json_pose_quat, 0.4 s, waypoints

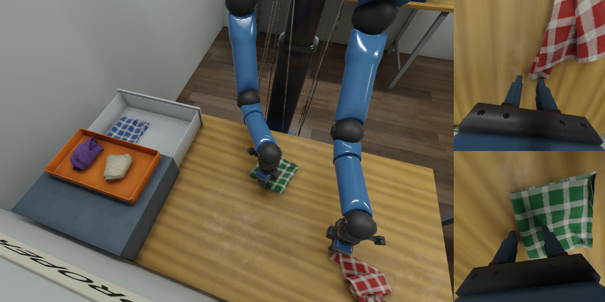R 490 43 34, -8 4 -100, -95 30 9, 51. L 655 328 46, 0 8 -100, 100 -6 0, 30. Base. Camera 909 60 885, -49 -22 -84, -35 94 -4
{"right": {"position": [0.490, 0.043, 0.034], "rotation": [0.020, 0.592, -0.805, -0.042], "gripper": 0.051}, "left": {"position": [0.655, 0.328, 0.046], "rotation": [0.026, -0.727, -0.685, -0.027], "gripper": 0.030}, "base": [0.000, 0.000, 0.000]}

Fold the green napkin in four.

{"right": {"position": [0.490, 0.042, 0.033]}, "left": {"position": [0.655, 0.335, 0.030], "rotation": [0.000, -0.728, -0.685, -0.001]}, "base": [0.000, 0.000, 0.001]}
